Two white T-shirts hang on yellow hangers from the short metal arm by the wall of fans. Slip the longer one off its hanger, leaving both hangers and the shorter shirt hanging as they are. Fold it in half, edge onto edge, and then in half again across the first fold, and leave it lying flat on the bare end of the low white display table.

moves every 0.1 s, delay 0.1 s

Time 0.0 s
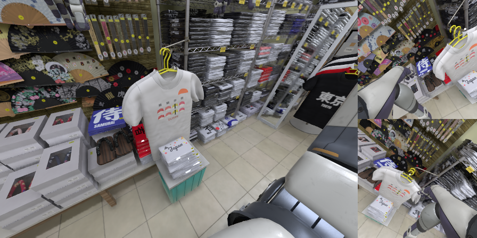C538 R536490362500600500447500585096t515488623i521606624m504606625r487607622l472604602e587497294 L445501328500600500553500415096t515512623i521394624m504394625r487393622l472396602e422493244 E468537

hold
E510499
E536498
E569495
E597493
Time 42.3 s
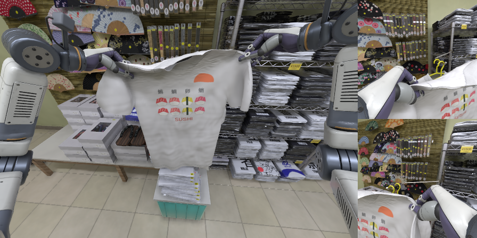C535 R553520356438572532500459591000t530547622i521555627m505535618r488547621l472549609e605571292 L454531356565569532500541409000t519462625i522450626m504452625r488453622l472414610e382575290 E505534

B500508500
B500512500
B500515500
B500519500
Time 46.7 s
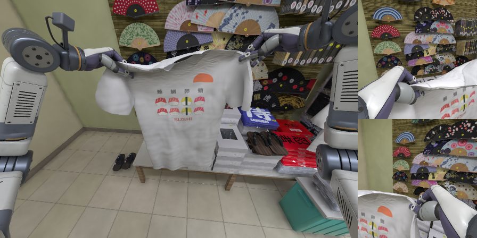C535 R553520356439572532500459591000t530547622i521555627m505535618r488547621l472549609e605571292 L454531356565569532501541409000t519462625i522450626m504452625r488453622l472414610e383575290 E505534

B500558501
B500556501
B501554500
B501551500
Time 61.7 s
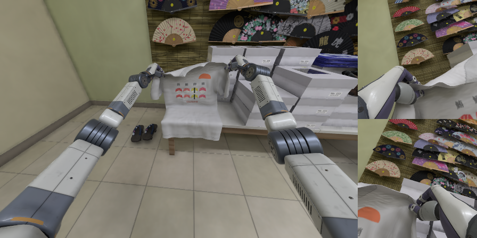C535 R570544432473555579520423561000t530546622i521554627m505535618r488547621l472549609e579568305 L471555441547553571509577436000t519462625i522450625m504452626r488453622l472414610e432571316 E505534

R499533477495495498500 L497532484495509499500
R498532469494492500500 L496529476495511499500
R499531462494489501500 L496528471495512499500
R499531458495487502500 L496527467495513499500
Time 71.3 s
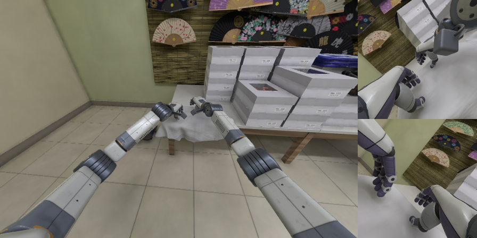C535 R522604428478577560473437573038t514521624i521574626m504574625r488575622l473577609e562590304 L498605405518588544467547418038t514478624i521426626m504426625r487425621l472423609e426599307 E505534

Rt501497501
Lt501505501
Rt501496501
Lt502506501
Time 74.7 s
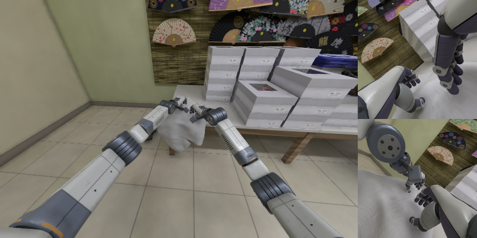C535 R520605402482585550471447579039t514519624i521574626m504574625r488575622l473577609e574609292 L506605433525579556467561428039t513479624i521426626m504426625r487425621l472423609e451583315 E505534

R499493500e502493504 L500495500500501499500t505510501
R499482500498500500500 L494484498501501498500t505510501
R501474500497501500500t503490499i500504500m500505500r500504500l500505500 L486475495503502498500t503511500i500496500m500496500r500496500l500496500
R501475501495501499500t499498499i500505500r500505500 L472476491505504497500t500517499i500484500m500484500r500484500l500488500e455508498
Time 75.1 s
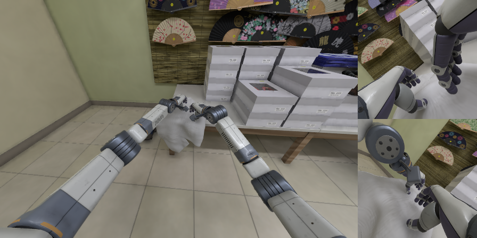C535 R519600401482586548471448580050t518509625i521575626m504574625r488575622l473577609e575604294 L505601431527578556466562429048t519488625i521425626m504425625r487425621l472423609e445583314 E505534

R502485502493501498500t497505499 L460484487506506495500t497519499i500475500m500476500r500479501l500480497
R503494502492501497500t496507500 L449494483507507494500t496513500m500480500r500482500
R502498502492502497500t498506500 L445498481508508494500r500488500l500491496
R502500502492502497500t499503500 L446500481508508495500l500495498e447517479
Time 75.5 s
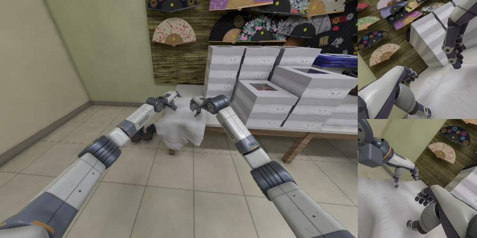C535 R520595401485590542471456585053t516511624i521579626m504579625r488580622l473581609e574599298 L491595427534572560465569436089t517507624i521402626m504403626r487405622l472405607e428588312 E505534

R502501502492501498500 L448501482507507495500e462524478
R503501502492501498500 L451501483507507495500l500499500
R503501502492501497500 L449502483508508494500l500499500
R503502502492502497500 L452507482509509493500
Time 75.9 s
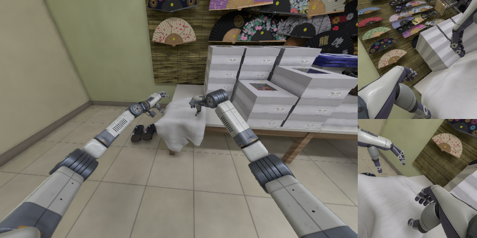C535 R522595402488594532471466590050t515514625i521579626m504579625r488580622l473581609e571594301 L471594420545563563464577448092t515507624i521400626m504400626r487399622l472400605e411596303 E505534

R502503503491502497500 L463516482511509492500
R503503504490502497500 L476526482512508490500
R502503504490501497500 L488537483512508488500
R502504504491501497500 L497542484512508488500
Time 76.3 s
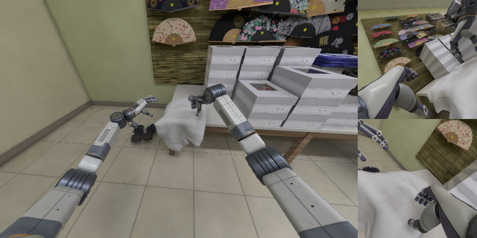C535 R523596403494598518472481594050t515514625i521579626m504579625r488580622l473581609e567585304 L455601411561545565470589466092t515507624i521400626m504400626r487399622l472399604e415613293 E505534

R502504504491502497500 L502544485511508488500
R501503503492502498500 L504539486510508489500
R501502502494501498500 L504530489508506492500
R500502501496501499500 L503517494505504495500
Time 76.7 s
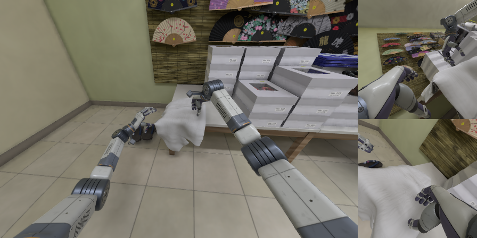C535 R524598403497600506474493596050t515514625i521579626m504579625r488580622l473581609e562579307 L456616405573524564482597483092t515507624i521400626m504400626r487399622l472399604e425616295 E505534

L502508498
hold
hold
hold
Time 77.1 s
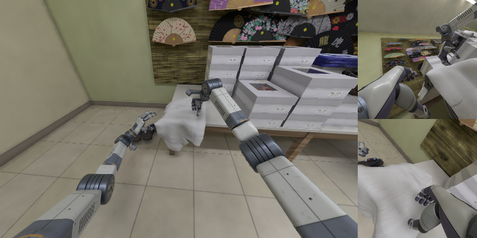C535 R524598404498600504475496597050t515514625i521579626m504579625r488580622l473581609e561578307 L456619404575520563485598486092t515507624i521400626m504400626r487399622l472399604e426614297 E505534

R502501500 L506500502t500496500i500504500m500504500r500504500l500501501
R503502499 L512500504
R504504498501499500500 L521500506t500496500i500504500m500504500r500504500l500502501
R505505497 L525500507t500496500i500504500m500505500r500504500l500504502
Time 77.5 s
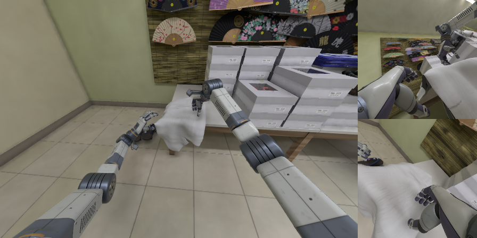C535 R524599403498600504475496597050t515514625i521579626m504579625r488580622l473581609e562578307 L459619405575521563484598486085t515503625i521404626m504403626r487403622l472401605e427614297 E505534

R506506497 L527500508t500496500i500504500r500504500l500505502
R506505497 L527499508501499501500t500496500i500504500m500505500r500504500l500505502
R505506497 L526499508t500497500i500504500m500505500r500504500
R505507497500500499500 L524498508t500497500i500504500m500505500r500504500l500508502
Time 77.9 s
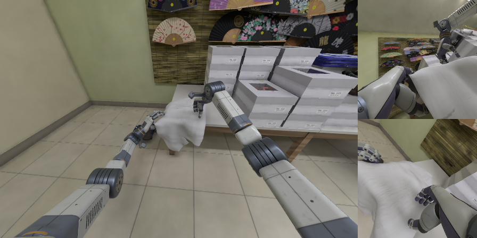C535 R527601402498600505474495596050t515514625i521579626m504579625r488580622l473581609e564581306 L470618409575521563484598487075t515498625i521409626m504409626r488407622l472407608e433611300 E505534

R504508498 L516493506t500497500i500504500m500505500r500504500l500509501
R502509499501500500500 L508489503t500497500i500504500m500505500r500504500
R500511500 L501487500t500497500i500504500m500505500r500504500l500505500e495508494
R500511500 L498486500t500497500i500504500m500505500r500505500l500506500e492508494
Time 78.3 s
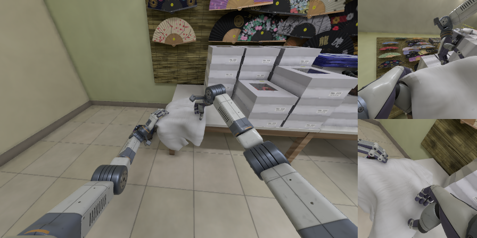C535 R528604402499600505474494596050t515514625i521579626m504579625r488580622l473581609e566584305 L476615411575521563484598487065t515495625i521414626m504415626r488413622l472416609e437609302 E505534

R500509500 L495486500t500497500i500504500m500505500r500505500l500506500e492506495
R500508500 L494489500t500497500i500504500m500505500r500505500l500505500e494504497
R500507500 L494491500t500496500i500505500m500506500r500505500l500506500e496502498
R500507500 L495492500t500496500i500505500m500506500r500505500l500506500e496501498
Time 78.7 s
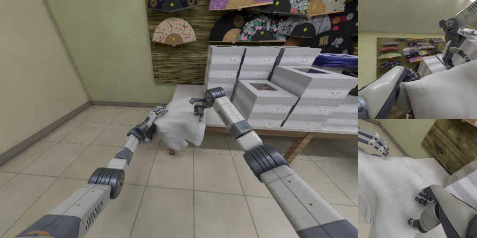C535 R528607402499600506474494596049t515514624i521579626m504579625r488580622l473581609e566586304 L474610411574521563484598487056t515492625i521419626m504422626r488419622l472423609e434612300 E505534

L497494500t500496500i500505500m500506500r500505500l500506500
Rt500505500i500495500m500495500r500495500l500496500 L500495499t500495500i500506500m500506500r500505500l500505500
L501496500t500495500i500506500m500506500r500505500l500505500
Ri500494500m500495500r500495500l500496500 L500496500t500495500i500506500m500506500r500506500l500505500
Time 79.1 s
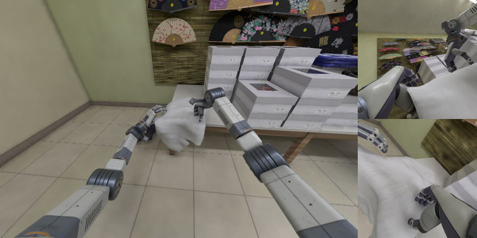C535 R528607402499600505474494596046t515515624i521577626m504576625r488577622l473579609e566586304 L473607411575521563484598487044t515486625i521426626m504430626r488425622l472431609e433612300 E505534

Rt500505500i500494500m500495500r500495500l500496500 L499496500t500495500i500506500m500506500r500506500l500505500
Ri500494500m500495500r500495500l500496500 L500497499t500494500i500506500m500506500r500506500l501505500
R500506501500500500500t500505500i500494500m500495500r500495500l500496500 Lt500494500i500506500m500506500r500506500l501505500
Rt500501500i500494500m500495500r500495500l500496500 L500500500t500494500i500506500m500506500r500506500l500505500
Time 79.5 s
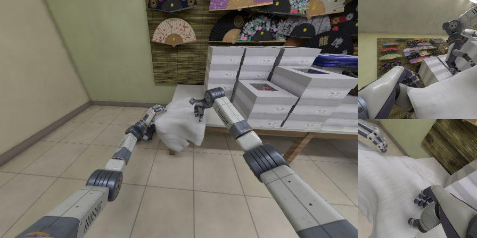C535 R528607402499600505474495596039t515516625i521569626m504570625r488571622l473574609e566586304 L473605410575521563484598487030t515480625i521434626m504437626r488432622l472437609e432613299 E505534

Ri500494500m500495500r500494500l500496500 L499502500t500493500i500506500m500506500r500506500l500505500
R501506500t500501500i500494500m500495500r500494500l500495500 L499502500t500493500i500506500m500506500r500506500l500505500
Ri500494500m500495500r500494500l500495500 L499503500t500493500i500506500m500506500r500506500l500505500
Ri500494500m500495500r500494500l500495500 L500503500t500493500i500507500m500506500r500506500l500505500
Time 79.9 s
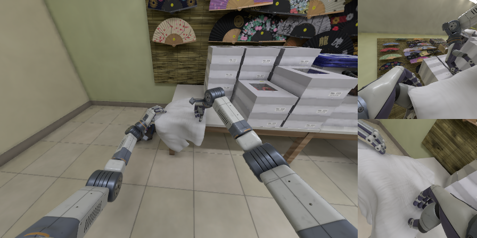C535 R528607402499600505474495596032t515515625i521562626m504564625r488565622l473569609e566586304 L473606410575521563484598487014t515472625i521441626m504445626r488440622l472444609e432613299 E505534

Ri500493500m500495500r500494500l500495500 L500503500t499493499i500507499m500506499r500506500l500505500
Ri500493500m500495500r500494499l500495500 L500503500t499493499i500507499m500506499r500506500l500505500
Ri500493500m500494500r500493499l500495500 L499503500t500493500i500506499r500506499
Ri500493499m500494500r500494499l500494500 Li500506499r500506499
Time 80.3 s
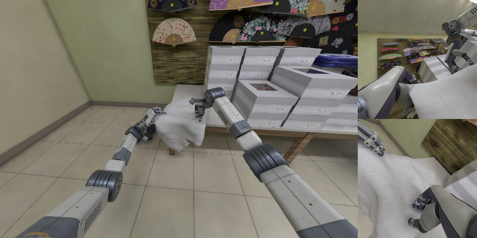C535 R528607402499600505474495596025t515515625i521554626m504558626r488558622l472562609e566586304 L473607410574521563484598487003t515467625i521448626m503450626r488448622l472450609e432613299 E505534

Ri500494499m500494500r500495500l500494500 L500502500t501488497i499506498m501505498
Ri500496499m500494500r500495500l500494500 L500503500t503469487i498517493m502510495
Rm500494500r500495500l500494500 L500504500t506455475i497525487m502514492
Rt500515498i499497499m500497498r500494500l500493500 L500503500t507451470i497528485m501516491
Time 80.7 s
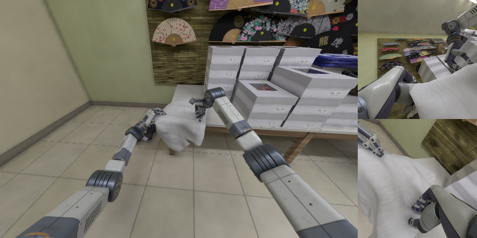C535 R528607402499600505474495596018t515516625i521547625m504550626r487552622l472555610e566586304 L473607410575521563484598487001t515466626i521450626m505451626r487452622l472451609e432613299 E505534

Rt502534492i498487494m501494496 L499503500
Rt505549481i497479488m501490493 L499503500t507452471
Rt505544479i497480488m501488494 Lm502515491
Rt505541479m501489495 L500502500
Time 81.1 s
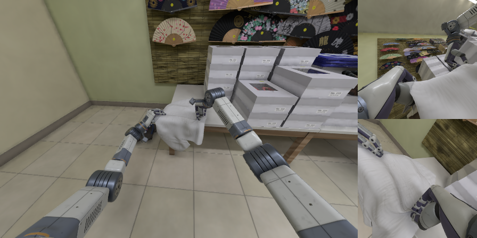C535 R528608402499600505474495596000t516530623i521543623m505545623r487548622l472549610e566586304 L472608410575521563484598487000t515465625i521449626m504451627r487451622l472451609e432613299 E505534

Rt505541479 Lr500502500
Rt505542478
Rt505543477
hold
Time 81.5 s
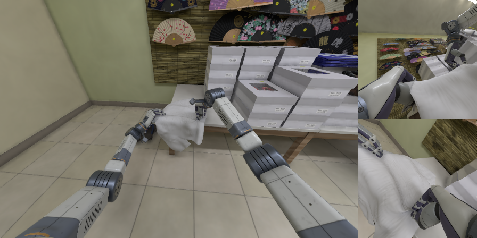C535 R528608402499600505474495596000t516532623i521544624m504545624r487547622l472549610e566587304 L472608410575521563484598487000t515465625i521449626m503451626r487452622l472451609e432613299 E505534

Rm502489493
hold
hold
L500502501
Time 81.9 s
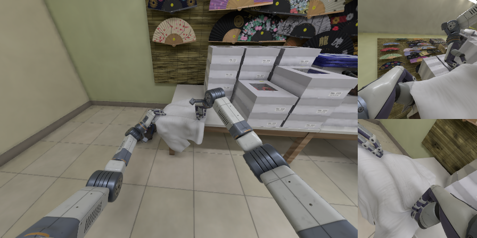C535 R528608402499600505474495596000t516532623i521544624m504545624r487547622l472549610e566587304 L472609410575521563484598487000t515465625i521449626m503451626r487452622l472451609e432613299 E505534

hold
hold
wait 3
R502498500501500501500 L500494500497501502500
R504490500503500502500 L501486500495501504500
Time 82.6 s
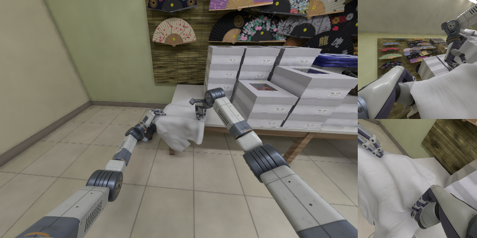C535 R528608402499600505474495596000t516532623i521544624m504545624r487547622l472549610e566587304 L472609410575521563484598487000t515465625i521449626m503451626r487452622l472451609e433613299 E505534

R508478500505500504500 L502474500492502507500
R511467500507500506500 L503465499489503509500
R513459499508500507500 L504457498487504510500
R513456497508499506500 L505454497486504511500e463470509
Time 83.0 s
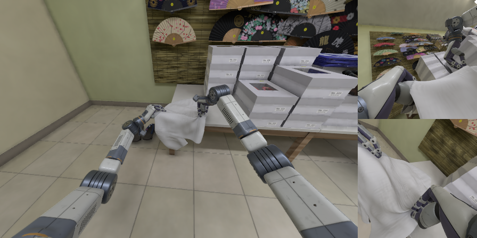C535 R531600402494599511474488596000t516532623i521544624m504545624r487547622l472549610e570587303 L473600409574534558475594477000t515465625i521449626m503451626r487452622l472451609e426613298 E505534

R514454494508499506500 L505451494487504510500e463463511
R514452491508499506500 L506450491487503509500e466459510
R513452486507499506500 L508449486488502508500e471458509
R513450483506499506500 L509448483489502508500e475456508
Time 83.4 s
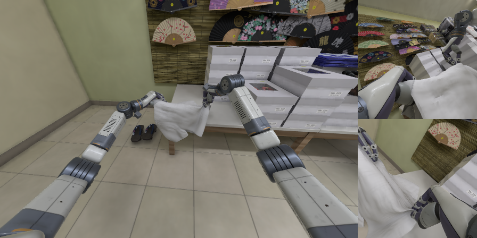C535 R536579399484596523475473593000t516532623i521544624m504545624r487547622l472549610e578584302 L476580406570556545459583461000t515465625i521449626m503451626r487452622l472451609e409595303 E505534

R513448481506499505500t505543477 L510446480489502507500e480454508
R513449480506499505500 L510448480489502507500e486453508
R513451478506499505500 L510448478490501506500
R513453476505499504500 L510450476491501506500
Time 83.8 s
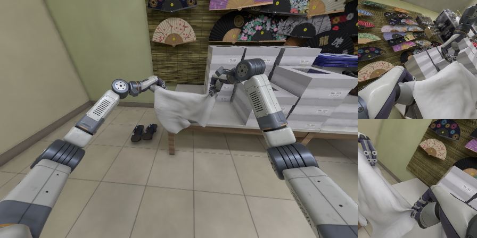C535 R540561393477593530475465590000t516532623i521545624m504545624r487547622l472549610e582581302 L480562399565567535451573452000t515464625i521449626m503451627r487452622l472451609e404581305 E505534

R513457471503499503500t505543476e516487496 L511455471491501505500
R513461465502499503500e518488495 L511459466492500505500
R512467462501499503500 L511466462494499504500
R510473463500499502500 L511471463495499503500
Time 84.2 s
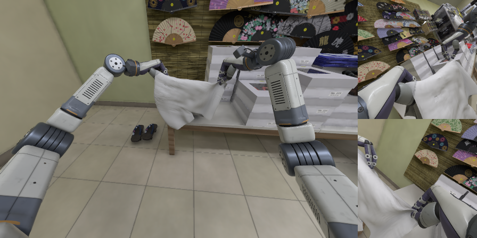C535 R545543382472589535476458588000t516532624i521545624m504545625r487547622l472549610e589576300 L484543387560576526446563444000t515464625i521449626m503451627r487452622l472451609e401566306 E505534

R508479470499499501500 L508479470496499503500
R506486479499499501500 L505486479
R503494490 L502494489
R501498496 L501498496499500500500
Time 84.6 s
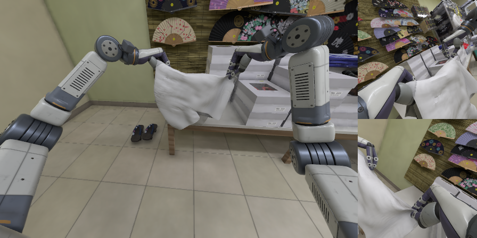C535 R549534369470589535476458588000t516532624i521545624m504545625r487547622l472549610e593573299 L487534375557579523444558440000t515464625i521449626m503451627r487452622l472451609e398559305 E505534

hold
hold
hold
hold
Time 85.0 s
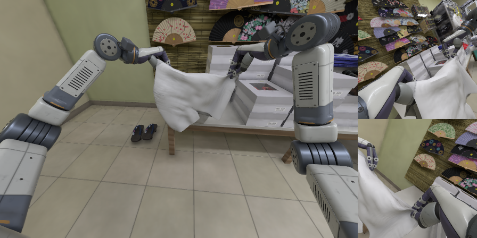C535 R549533368469589534476458588000t516532624i521545624m504545625r487547622l472549610e593573299 L488534374557579522444557440000t515464625i521449626m503451627r487452622l472451609e398559304 E505534

hold
hold
hold
hold
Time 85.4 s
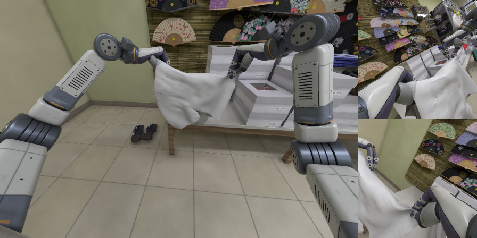C535 R549533368469589534476458588000t516532623i521545624m504545625r487547622l472549610e593573299 L488534374557579522444557440000t515464625i521449626m503451627r487452622l472451609e398559304 E505534

hold
hold
hold
hold
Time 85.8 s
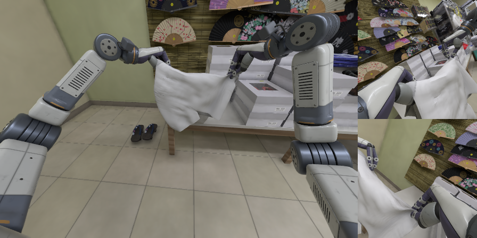C535 R549533368469589534476458588000t516532623i521545624m504545625r487547622l472549610e593573299 L488534374557579522444557440000t515464625i521449626m503451627r487452622l472451609e398559304 E505534

hold
hold
hold
Ri497478487
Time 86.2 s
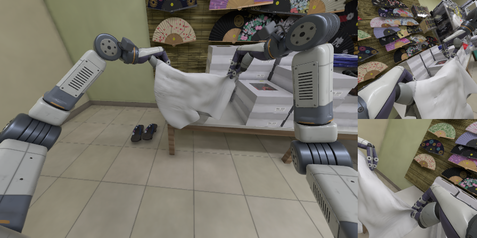C535 R549533368469589534476458588000t516532623i521545624m504545625r487547622l472549610e593573299 L488534374557579522444557440000t515464625i521449626m503451627r487452622l472451609e398559304 E505534

hold
hold
hold
hold
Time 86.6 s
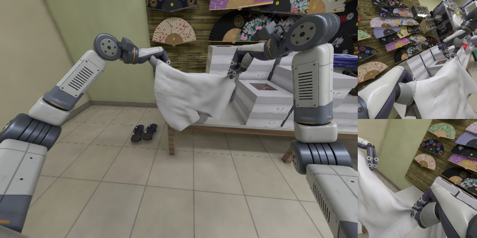C535 R549533368469589534476458588000t516532623i521545624m504545625r487547622l472549610e593573299 L488534374557579522444557440000t515464625i521449626m503451627r487452622l472451609e398559304 E505534

hold
hold
hold
hold
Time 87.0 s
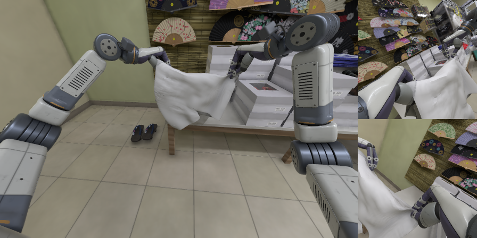C535 R549533368469589534476458588000t516532623i521545624m504545625r487547622l472549610e593573299 L488534374557579522444557440000t515464625i521449626m503451627r487452622l472451609e398559304 E505534

hold
hold
hold
hold
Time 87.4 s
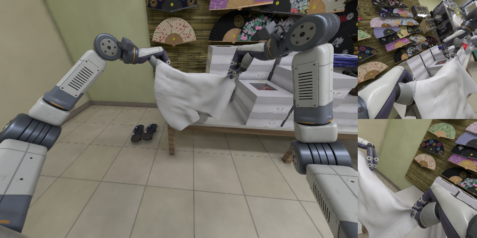C535 R549533368469589534476458588000t516532623i521545624m504545625r487547622l472549610e593573299 L488534374557579522444557440000t515464625i521449626m503451627r487452622l472451609e398559304 E505534

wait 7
R501507496 L500507497500500501500
R501516492 L500516492499500502500
R502529487 L500530487498500503500e485509491
R502539483 L501540482497500503500
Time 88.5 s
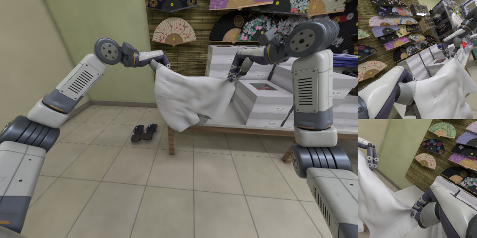C535 R549539365469589534476458588000t516532623i521545624m504545625r487547622l472549610e595579296 L488540371555580522443555439000t515464625i521449626m503451627r487452622l472451609e395561303 E505534

R502547482 L501548482497500503500
R503551484 L501552485497500503500
R504553492 L502554492497499503500
R505556500500500500500 L504556500
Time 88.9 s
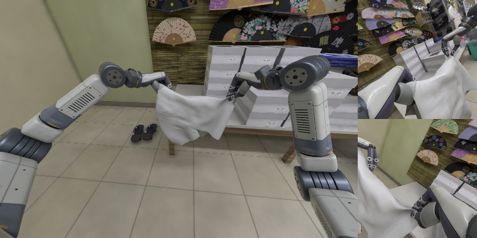C535 R550559360469589535476458588000t516532623i521545624m504545625r487547622l472549610e600596287 L488560365552583519442551436000t515464625i521449626m503451627r487452622l472451609e389569298 E505534

R506554509501501500500 L505554509499498502500e499520496
R506551515502501500500 L505551516499498501500e503517499
R506543526503501501500 L505542526500497500500e510516504
R507535536503502501500 L506535536501496499500
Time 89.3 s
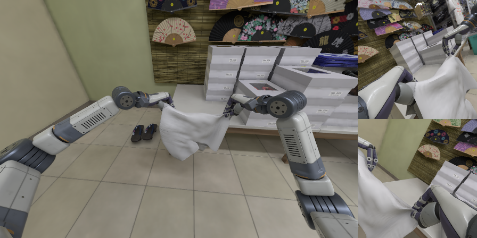C535 R552578364469588536477456587000t516532623i521545624m504545625r487547622l472549610e601607279 L490579369551584519443549435000t515464625i521449626m503451627r487452622l472451609e389576297 E505534

R507526545504502501500 L506526545503495498500
R508520551505502501500 L506520551504494498500
R507516553505502501500 L506516553504493498500
R506513552505502501500 L506514552504493498500
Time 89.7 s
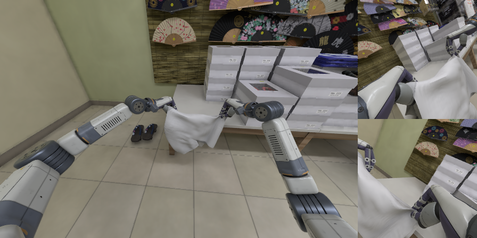C535 R555589382469585541480452585000t516532623i521545624m504545625r487547622l472549610e596610280 L493589387551582525449553433000t515464625i521449626m503451627r487452622l472451609e398582301 E505534

R505512551506502501500 L505513551505492497500
R505512549506502502500 L504512549505491497500e533503514
R504511547506502502500 L504511547506491497500e534502513
R504510546507502502500 L503510546506491497500
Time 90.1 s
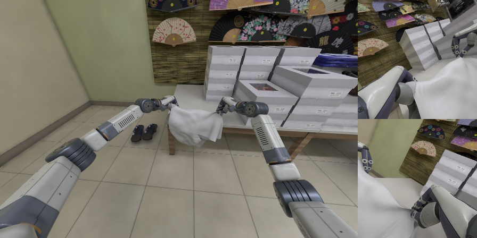C535 R557594402468582548483446582000t516533623i521545624m504545625r487547622l472549610e589607287 L495595407552578535458559431000t515464625i521449626m503451627r487452622l472451609e411585308 E505534

R504512543508502502500 L503512543506490497500
R504513540508502502500 L503513541507489497500
R504513536508502502500 L504514536507489498500
R503512533507502502500 L503514532506490498500
